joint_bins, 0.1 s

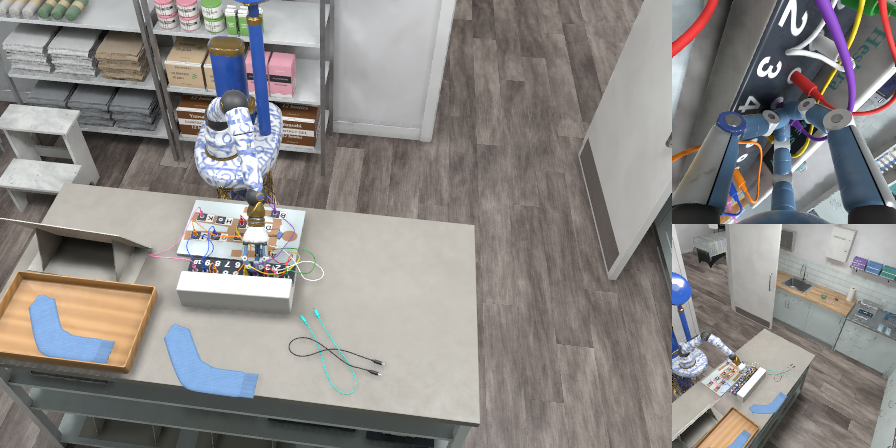R joints -34 40 -7 100 -99 14 121, 655 252 73, 71 7 -70, 70 4 72, 0, tips 0 -2 141, 10 2 145, -9 3 145. Torso joints 526. Base. Camera 1869 645 1796, -64 -6 -76, -11 99 1

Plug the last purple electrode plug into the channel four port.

129 128 129 129 123 129 133 55 128 128 128 128 128 128 128 128 128 128 128 128 128
